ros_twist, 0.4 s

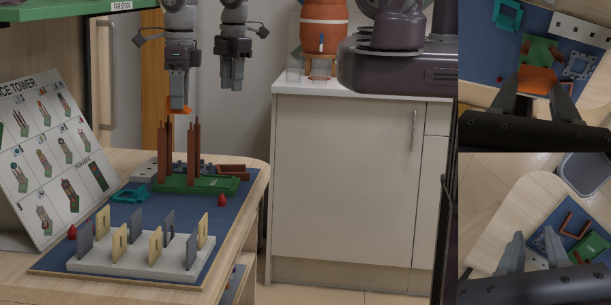R 420 -238 208, 1 0 -100, -76 65 -1, 32. L 487 28 207, 0 1 -100, 8 -100 -1, 48. Base. Camera 112 1452 467, 18 -95 -25, -98 -19 2

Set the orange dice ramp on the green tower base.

right_twist: {linear: {x: 0.000, y: -0.001, z: 0.000}, angular: {x: 0.00, y: 0.00, z: 0.00}}
right_gripper: {position: 0.032}
left_twist: {linear: {x: 0.003, y: -0.012, z: -0.022}, angular: {x: -0.01, y: 0.01, z: -0.08}}
left_gripper: {position: 0.030}
cmd_vel: {linear: {x: 0.000, y: 0.000}, angular: {z: 0.000}}
